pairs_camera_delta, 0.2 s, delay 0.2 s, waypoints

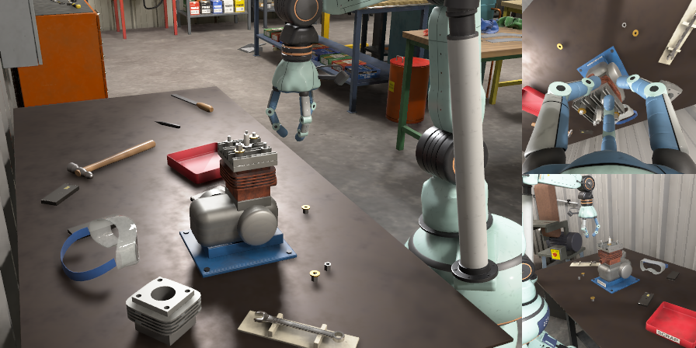R 70 -89 1215, 0 91 41, -63 31 -71, 28, tips 0 -22 146, 19 11 146, -19 11 147. Base. Camera 711, 0 -91 -41

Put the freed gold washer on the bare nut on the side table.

position x=-72 y=-39 z=+57 rotation rx=+0.5 ry=+0.7 rz=+0.4 grip=+1 thumb thumb_x=+0 thumb_y=+0 thumb_z=+0 index index_x=+0 index_y=+0 index_z=+0 middle middle_x=+0 middle_y=+0 middle_z=+0 | base forward=-1 left=+0 turn_left=+0.0
